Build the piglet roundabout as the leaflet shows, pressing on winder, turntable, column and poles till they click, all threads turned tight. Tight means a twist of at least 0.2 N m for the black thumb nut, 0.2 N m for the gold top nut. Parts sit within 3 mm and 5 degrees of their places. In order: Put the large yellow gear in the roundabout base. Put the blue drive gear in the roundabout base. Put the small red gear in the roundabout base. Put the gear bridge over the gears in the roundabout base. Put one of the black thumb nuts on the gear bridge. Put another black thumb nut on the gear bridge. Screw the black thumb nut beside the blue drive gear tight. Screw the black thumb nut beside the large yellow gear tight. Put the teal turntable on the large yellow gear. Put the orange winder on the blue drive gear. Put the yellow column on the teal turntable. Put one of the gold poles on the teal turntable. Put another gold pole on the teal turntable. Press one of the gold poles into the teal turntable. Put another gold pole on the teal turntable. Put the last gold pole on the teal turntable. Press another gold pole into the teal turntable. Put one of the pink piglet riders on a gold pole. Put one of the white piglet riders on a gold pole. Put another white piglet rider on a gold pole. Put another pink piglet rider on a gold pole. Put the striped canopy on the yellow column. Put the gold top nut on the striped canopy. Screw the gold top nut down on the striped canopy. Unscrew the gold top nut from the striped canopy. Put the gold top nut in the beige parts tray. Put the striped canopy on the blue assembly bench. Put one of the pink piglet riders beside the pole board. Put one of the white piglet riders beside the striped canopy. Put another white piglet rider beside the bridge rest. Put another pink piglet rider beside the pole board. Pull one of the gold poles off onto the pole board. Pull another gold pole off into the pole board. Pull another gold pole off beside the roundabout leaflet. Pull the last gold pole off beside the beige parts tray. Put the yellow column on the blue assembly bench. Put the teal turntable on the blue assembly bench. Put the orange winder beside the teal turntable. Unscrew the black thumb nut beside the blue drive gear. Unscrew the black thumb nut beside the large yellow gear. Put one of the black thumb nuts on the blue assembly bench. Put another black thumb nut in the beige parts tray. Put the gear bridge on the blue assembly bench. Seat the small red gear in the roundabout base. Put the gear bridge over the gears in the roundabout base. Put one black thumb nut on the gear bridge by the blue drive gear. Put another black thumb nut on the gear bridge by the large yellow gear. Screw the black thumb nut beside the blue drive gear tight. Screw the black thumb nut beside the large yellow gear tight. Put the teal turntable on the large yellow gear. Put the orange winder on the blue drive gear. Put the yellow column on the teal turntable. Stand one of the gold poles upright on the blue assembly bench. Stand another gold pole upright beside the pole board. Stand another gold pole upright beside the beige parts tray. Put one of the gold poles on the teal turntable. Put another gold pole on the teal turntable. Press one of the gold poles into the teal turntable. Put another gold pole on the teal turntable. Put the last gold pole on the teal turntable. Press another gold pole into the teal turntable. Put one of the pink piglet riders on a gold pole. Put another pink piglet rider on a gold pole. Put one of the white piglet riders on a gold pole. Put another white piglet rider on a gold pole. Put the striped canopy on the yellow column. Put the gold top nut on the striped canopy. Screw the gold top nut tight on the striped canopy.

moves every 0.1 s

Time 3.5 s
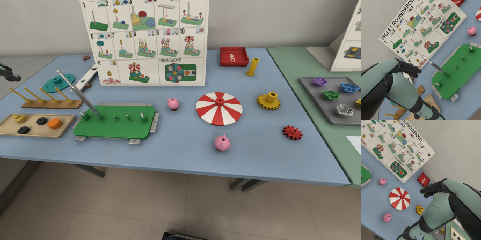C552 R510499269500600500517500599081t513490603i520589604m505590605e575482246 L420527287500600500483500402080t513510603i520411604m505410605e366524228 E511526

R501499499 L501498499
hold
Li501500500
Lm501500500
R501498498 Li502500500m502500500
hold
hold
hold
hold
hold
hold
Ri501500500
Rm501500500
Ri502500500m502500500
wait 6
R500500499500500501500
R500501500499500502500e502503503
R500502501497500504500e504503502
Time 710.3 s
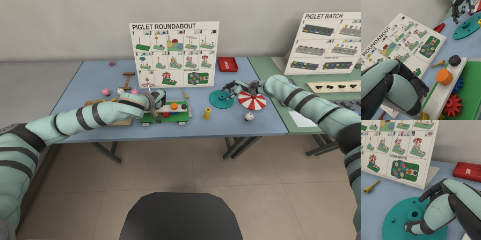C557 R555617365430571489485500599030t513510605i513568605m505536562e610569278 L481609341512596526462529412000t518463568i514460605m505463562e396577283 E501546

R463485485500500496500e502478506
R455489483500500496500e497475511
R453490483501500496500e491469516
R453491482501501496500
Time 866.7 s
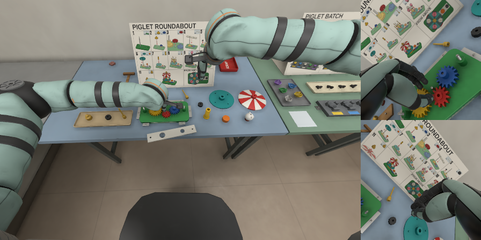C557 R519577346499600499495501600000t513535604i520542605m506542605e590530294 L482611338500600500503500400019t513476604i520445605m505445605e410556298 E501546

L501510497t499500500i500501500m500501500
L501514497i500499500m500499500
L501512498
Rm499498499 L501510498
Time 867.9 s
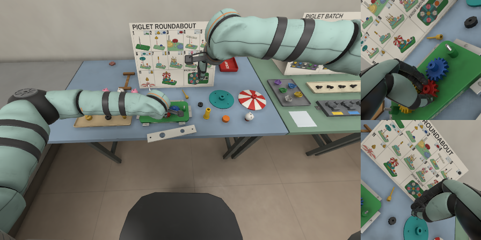C557 R519577346499600499495501600000t513536604i520542605m505542605e590530294 L483619336500600500504500400018t512476604i520445605m505445605e411561298 E501546

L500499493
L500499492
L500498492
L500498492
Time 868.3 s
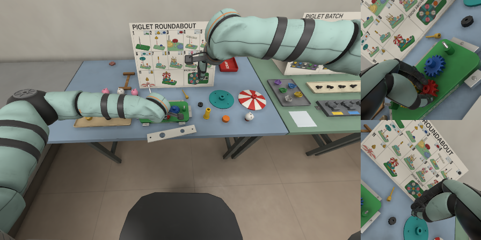C557 R519577346499600499495501600000t513536604i520542605m505542605e590530294 L483619333500600500504500400018t512476604i520445605m505445605e411562297 E501546

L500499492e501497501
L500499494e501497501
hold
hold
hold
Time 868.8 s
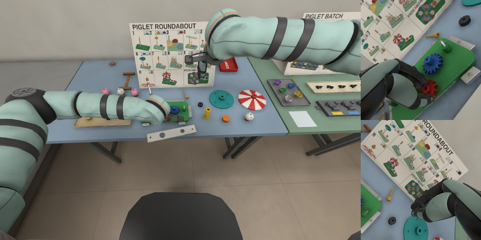C557 R519577347499600499495501600000t513536604i520542605m505542605e590530294 L483620331500600500504500400018t512476604i520445605m505445605e411561297 E501546

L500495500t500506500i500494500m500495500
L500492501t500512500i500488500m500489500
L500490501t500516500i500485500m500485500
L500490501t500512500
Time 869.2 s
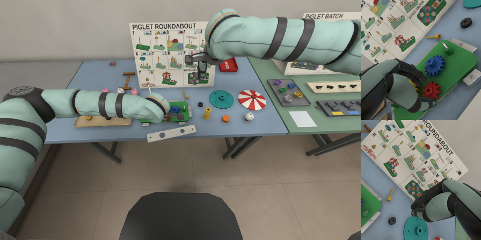C557 R519577347499600499495501600000t513536604i520542605m505542605e590530294 L483617332500600500504500400038t512486605i520435605m505435605e410559298 E501546

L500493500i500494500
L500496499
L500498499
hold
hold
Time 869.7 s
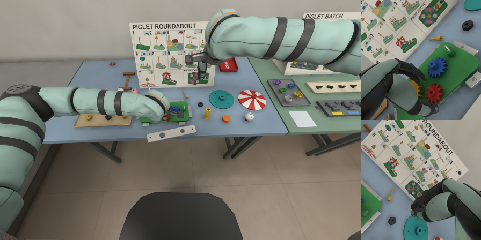C557 R519577347499600499495501600000t513536604i520542605m505542605e590530294 L483616332500600500504500400051t512493604i520429605m505429605e410558298 E501546

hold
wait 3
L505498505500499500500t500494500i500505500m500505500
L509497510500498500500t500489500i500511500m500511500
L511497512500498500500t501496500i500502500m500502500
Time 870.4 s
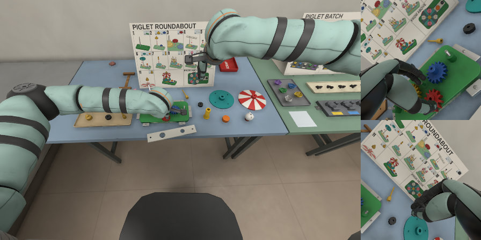C557 R519577347499600499495501600000t513536604i520542605m505542605e590530294 L486615335500600500506500400038t512486605i520436606m505435605e413559299 E501546

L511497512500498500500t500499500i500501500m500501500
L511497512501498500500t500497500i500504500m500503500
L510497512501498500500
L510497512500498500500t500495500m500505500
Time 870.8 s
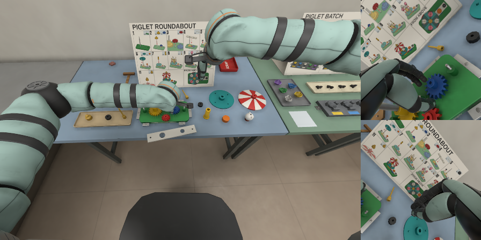C557 R519577346499600499495501600000t513536604i520542605m505542605e590530294 L490615341500600500509500400032t513484605i520439606m505438605e419559301 E501546

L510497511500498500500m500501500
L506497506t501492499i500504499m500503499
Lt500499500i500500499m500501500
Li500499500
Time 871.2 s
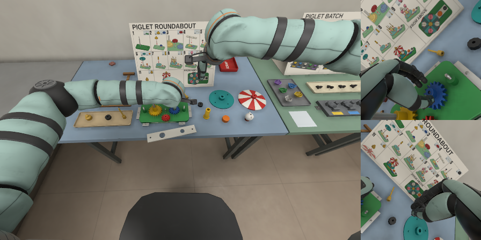C557 R519577346499600499495501600000t513536604i520542605m505542605e590530294 L493615343500600499510500400025t513479604i520442605m505440605e423559302 E501546

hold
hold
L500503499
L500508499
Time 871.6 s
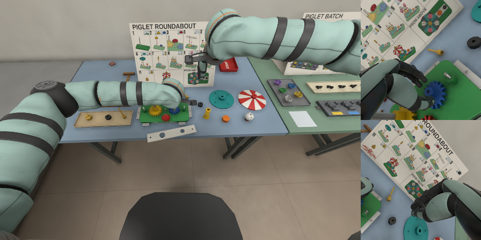C557 R519577346499600499495501600000t513536604i520542605m505542605e590530294 L493616343500600500510500401028t513481605i520440605m505440605e423559302 E501546

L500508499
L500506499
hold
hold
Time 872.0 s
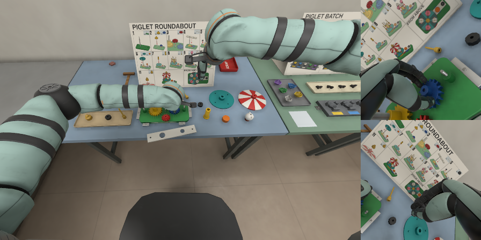C557 R519577346499600499495501600000t513536604i520542605m505542605e590530294 L493619343500600500510500400028t513481605i520440605m505440605e423561302 E501546

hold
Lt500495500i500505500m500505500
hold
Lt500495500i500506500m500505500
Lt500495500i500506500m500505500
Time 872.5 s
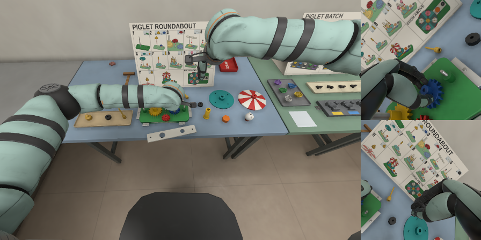C557 R519577346499600499495501600000t513536604i520542605m505542605e590530294 L493619343500600500510500400018t513476605i520445606m505445605e423561301 E501546

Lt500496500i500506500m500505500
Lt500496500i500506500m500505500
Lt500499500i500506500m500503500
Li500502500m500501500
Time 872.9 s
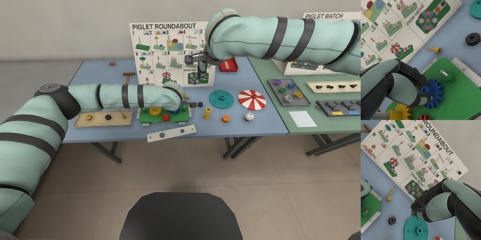C557 R519577346499600499495501600000t513536604i520542605m505542605e590530294 L493619343500600500510500400012t513475605i521451606m506449606e423561302 E501546

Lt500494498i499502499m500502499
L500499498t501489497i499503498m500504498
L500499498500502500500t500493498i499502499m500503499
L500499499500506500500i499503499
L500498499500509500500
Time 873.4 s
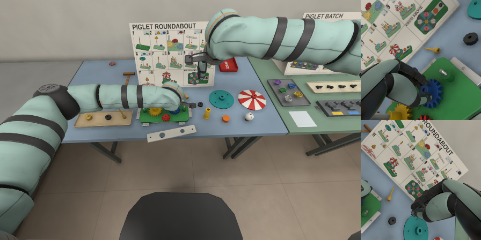C557 R519577346499600499495501600000t513536604i520542605m505542605e590530294 L493619343500600500506500400011t513473604i520450606m506449606e422561301 E501546

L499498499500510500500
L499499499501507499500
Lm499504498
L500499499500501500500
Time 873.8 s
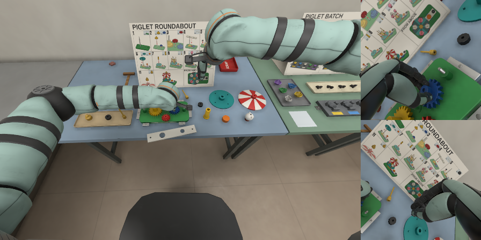C557 R519577346499600499495501600000t513536604i520542605m505542605e590530294 L493619343500600500496500400011t513473604i520450606m505449606e420562301 E501546

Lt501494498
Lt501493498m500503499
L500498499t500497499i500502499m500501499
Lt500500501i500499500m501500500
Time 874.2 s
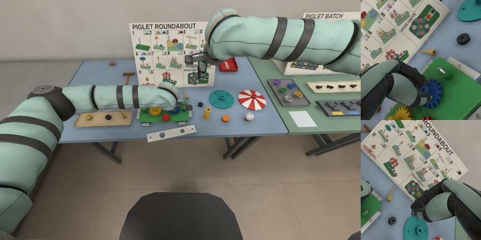C557 R519577346499600499495501600000t513536604i520542605m505542605e590530294 L493619343500600500495500400011t513474604i520450605m505449605e420562301 E501546

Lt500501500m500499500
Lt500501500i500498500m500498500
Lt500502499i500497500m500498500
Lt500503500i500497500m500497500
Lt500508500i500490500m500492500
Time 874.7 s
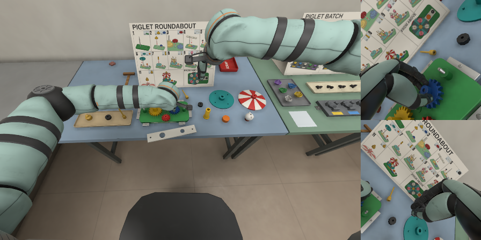C557 R519577346499600499495501600000t513536604i520542605m505542605e590530294 L493619343500600500495500400016t513476604i520447606m505446605e420562301 E501546

Lt500508500i500490500m500491500
hold
hold
hold
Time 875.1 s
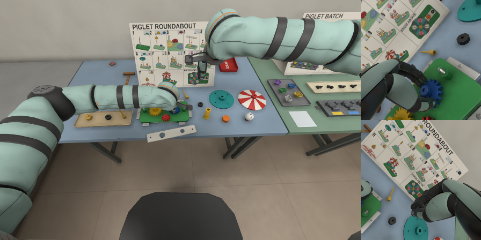C557 R519577346499600499495501600000t513536604i520542605m505542605e590530294 L493619343500600500495500400034t513484604i520437606m505437605e420562301 E501546

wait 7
L500496499
L500492499
L499489499
L499488498
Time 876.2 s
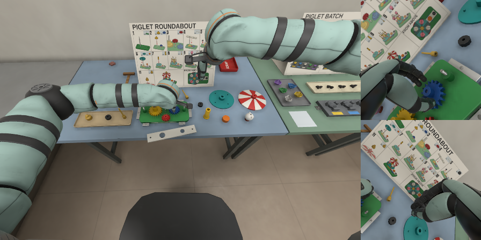C557 R519577346499600499495501600000t513536604i520542605m505542605e590530294 L493616343500600500495500400034t513484604i520437606m505437605e419560301 E501546

L500491499
L500495499
hold
hold
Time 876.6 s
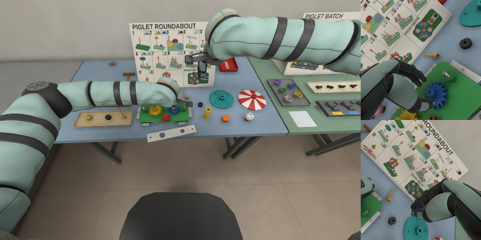C557 R519577346499600499495501600000t513536604i520542605m505542605e590530294 L493614343500600500495500400034t513484604i520437606m505437605e419559301 E501546

L494499492500498500500t500502500i500498500m500498500
L488499485500495500500t500508500i500492500m500492500
L485498482500495500500t500509500i500492500m500492500
L485498482500495500500t500507500e489495497
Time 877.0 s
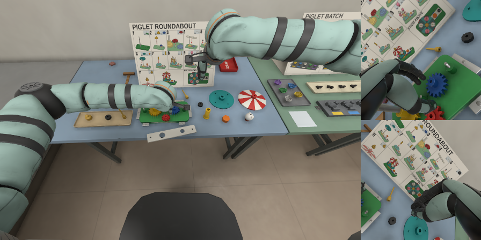C557 R519577346499600499495501600000t513536604i520542605m505542605e590530294 L488614338500600500501500400045t512489604i520431606m505431605e415559300 E501546

L486499482499495500500
L487499484499495500500
L492499490
L498498496500499501500
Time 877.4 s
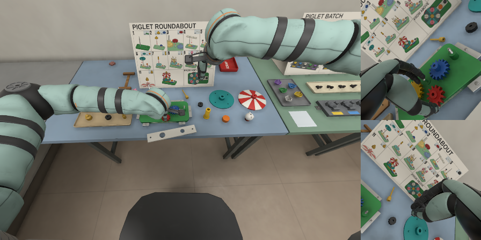C557 R519577346499600499495501600000t513536604i520542605m505542605e590530294 L483614332501600500507500400051t512493604i520429606m505429605e411557298 E501546

hold
hold
L500509499
L499519499
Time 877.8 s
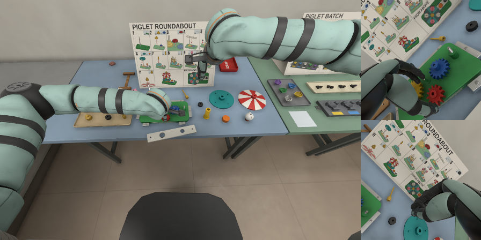C557 R519577347499600499495501600000t513536604i520542605m505542605e590530294 L483616332500600500507500400051t512493604i520429606m505429605e411558298 E501546

L500518499
L500513499
L500507499
hold
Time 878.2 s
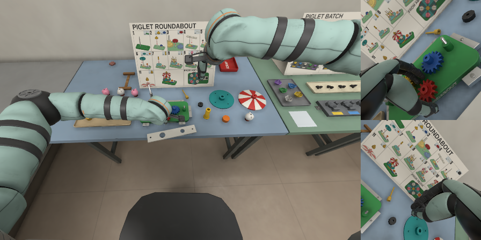C557 R519577347499600499495501600000t513536604i520542605m505542605e590530294 L483622332500600500508500400050t512493604i520429606m505430605e412562298 E501546

Lm501499500
hold
Lt500496500i500502500m501502500
Lt500494500i500505500m501505500
hold
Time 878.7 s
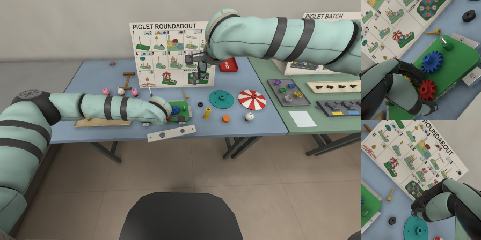C557 R519577347499600499495501600000t513536604i520542605m505542605e590530295 L483622333500600500508500400045t512489604i520430606m505432605e412563298 E501546

Lt500495500m501505500
Lt500496500i500505500m501505500
Lt500496500i500505500m501505500
Lt500496500i500505500m500505500
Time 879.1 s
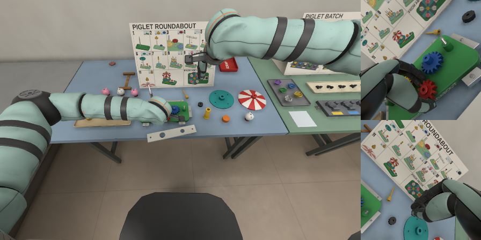C557 R519577347499600499495501600000t513536604i520542605m505542605e590530295 L483622333500600500508500400037t513485604i520433606m506437605e412563298 E501546

Lt500501500i500505500m500499500
Li500506500
Li500506500
Li500506500
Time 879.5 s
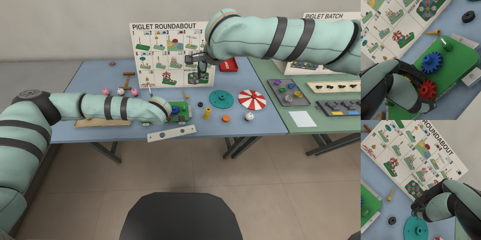C557 R519577347499600499495501600000t513536604i520542605m505542605e590530295 L483622333500600500507500400037t512487605i521437606m505437605e412563298 E501546

Li500507499
Li499505499
Lt501495499i499503499m500502499
Lt501490499i499503499m500504499
Lt501487498i499505499m500505499
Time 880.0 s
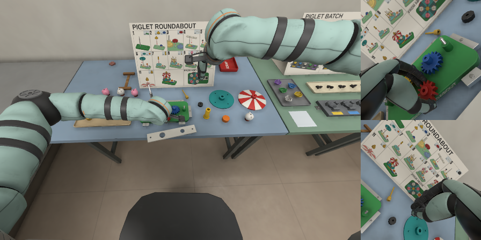C557 R519577347499600499495501600000t513536604i520542605m505542605e590530294 L483622332500600500507500400035t513486604i520439605m505438604e412563298 E501546

L499498499
L499489499i499507499
L500480501
L499479510500503500500m500504499
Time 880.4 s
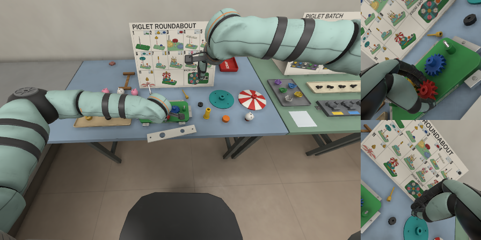C557 R519577346499600499495501600000t513536604i520542605m505542605e590530294 L483618333500600500507500400033t512484604i520439605m505439605e412560298 E501546

L498484520500506500500
L497494524500507500500
L497502522500507500500
L498503512
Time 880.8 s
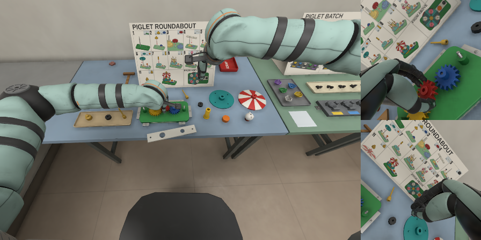C557 R519577346499600499495501600000t513536604i520542605m505542605e590530294 L482616342500600499497499400033t512485604i520439605m505439605e410558298 E501546

hold
hold
hold
hold
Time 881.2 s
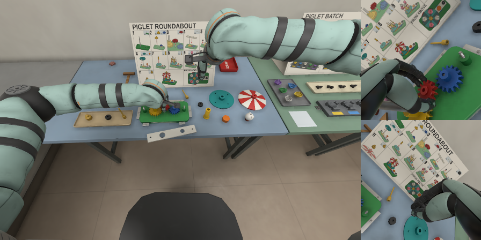C557 R519577346499600499495501600000t513536604i520542605m505542605e590530294 L482616343500600500497500400033t512485604i520439605m505439605e410559298 E501546

L500502500501497499500
L500505500501495498500
L500505500501496499500
L500503499
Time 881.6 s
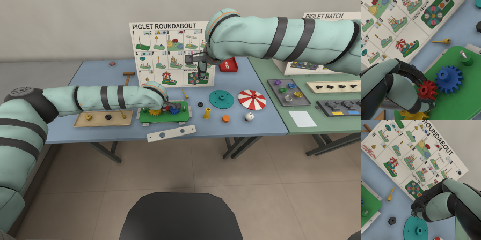C557 R519577346499600499495501600000t513536604i520542605m505542605e590530294 L482618344501600501502501400033t512485604i520439605m505439605e411561298 E501546

L500503499
L500503499
L500503499
L500503499
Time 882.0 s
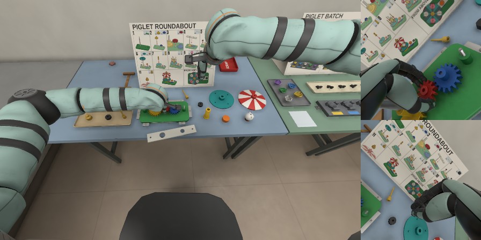C557 R519577346499600499495501600000t513536604i520542605m505542605e590530294 L482620344501600501502501400033t512485604i520439605m505439604e411562297 E501546

hold
hold
hold
hold
L500501499
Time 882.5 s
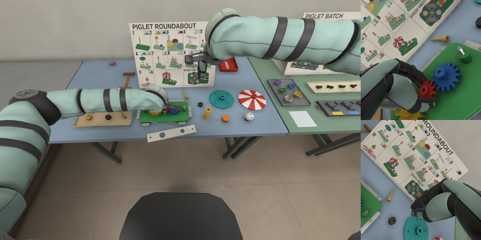C557 R519577346499600499495501600000t513536604i520542605m505542605e590530294 L482621344501600501502501400033t512485604i520439605m505439604e411562297 E501546

L500504499
hold
L500500499
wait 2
Lt501492499i500505499m500503499
L500499499t500497500i500502500m500501500
Lt500501500i500499500m500499500
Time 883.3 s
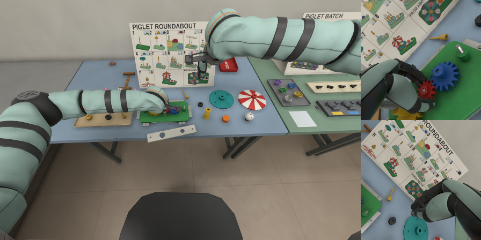C557 R519577347499600499495501600000t513536604i520542605m505542605e590530294 L482622344501600501502501400035t512486604i521438606m505438605e411563297 E501546

Lt500501500i500499500m500498500
Lt500502500i500498500m500498500
Lt500502500i500497500m500497500
L500498499t500506500i500493500m500494500
Lt501508500i499492500m500493501
Lt501505500
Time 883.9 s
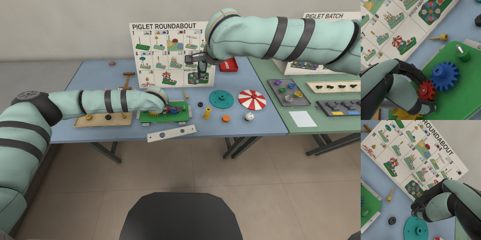C557 R519577346499600499495501600000t513536604i520542605m505542605e590530294 L482622344501600501502501400046t512491604i520432606m505432605e411563297 E501546

Lt501501500m500497500
Li500499500
Lm500499500
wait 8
L500495499
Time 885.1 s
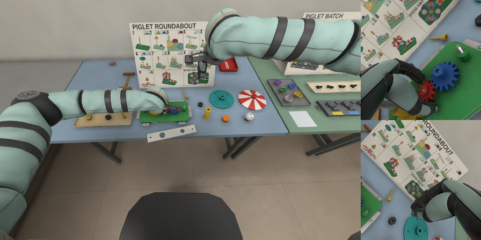C557 R519577346499600499495501600000t513536604i520542605m505542605e590530294 L482622344501600501502501400051t513492604i520429606m506429605e411563297 E501546

L500491499
L500487499
L500485499
L500481499e500487503
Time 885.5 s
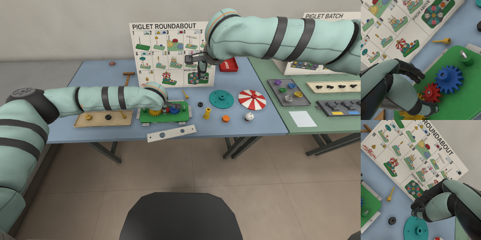C557 R519577346499600499495501600000t513536604i520542605m505542605e590530294 L482617344501600501502501400051t513492604i520429606m506429605e411560298 E501546

L500480499
L500486498
hold
hold
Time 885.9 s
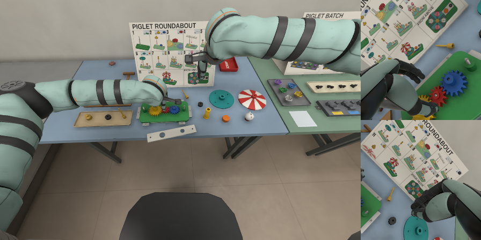C557 R519577346499600499495501600000t513536604i520542605m505542605e590530294 L482612343501600501502501400051t513492604i520429606m506429605e410556298 E501546

hold
Rt500503499i500500501
Rt500492502i502512503m499494493
Rt500478503i499529503m498489478
Rt499468501i496536500m499492466
Rt500465498i493533496m500501466
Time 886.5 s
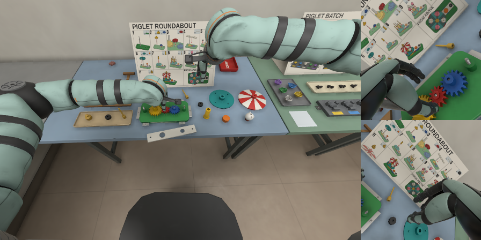C557 R519577346499600499495501600019t513518607i520568609m504531584e590530294 L482612343501600501502501400051t513492604i520429606m506429605e410556298 E501546

Rt500473497i494520496m501505479
Rt501483497i496513496m501504491
Rt500491498
hold
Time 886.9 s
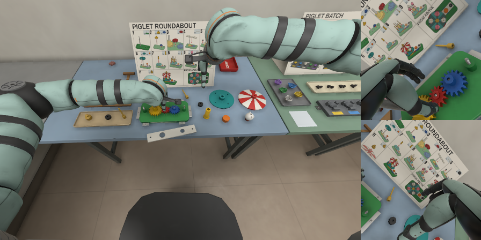C557 R519577346499600499495501600058t513491604i514587604m505536563e590530294 L482612343501600501502501400051t513492604i520429606m506429605e410556298 E501546

hold
hold
hold
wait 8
Rt500503501i499493501 L500485499t500496500i500503500m500503500
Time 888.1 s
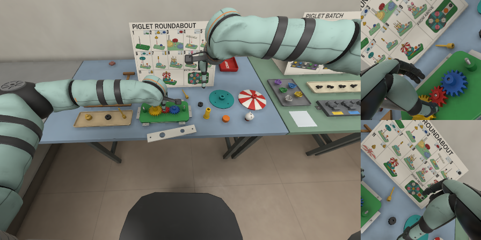C557 R519577346499600499495501600060t513489603i513588604m505536563e590530294 L482611343501600501502501400051t513492604i520429606m506429605e410556298 E501546

Rt500508501i499486494 L500471499t500494500i500504500m500505500
Rt500511497i500483488 L500464499i500505500m500505500
Rt500511493i500488487 L497461499t500495500i500505500m500505500
Rt500511488i500498494 L485465497499501500500t500499500i500501500m500501500
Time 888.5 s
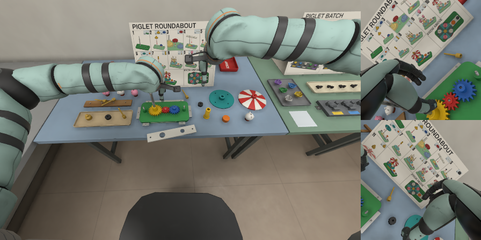C557 R519577346499600499495501600038t513502600i513569593m505536563e590530294 L480596343501600501502501400039t513486604i520435606m506435605e409548298 E501546

Rt500509493i500500499 L471472495499502500500t500495499i500502499m500503499
Rt500504500i501496498m500500498 L460484494500503500500t499500500i500501500m500501500
R498500497t500501497i500499498m500500499 L453495494500504501500t500497500i500503500m500503500
R490510488500498500500t500500499i500500501 L452503494499504501500t500500501i500501500m500501500
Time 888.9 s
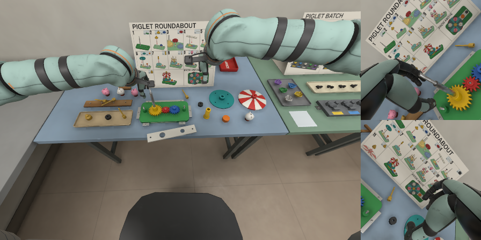C557 R518578345499600499495501600031t513508595i513568591m505536562e590530294 L462591341501600501497501400035t513484604i520436605m505437605e394543289 E501546

R482521479500497500500t500504497i500498500m500500499 L453509493499503500500t500497500i500501500m500501500
R478527473501496500500t500500497i500501500m500500501 L453512493500503500500t500501500
R475530470501496500500t500499500i500500499 L454513493500503501500
R475531470500496500500t500499498i500502500 L454514493499503501500
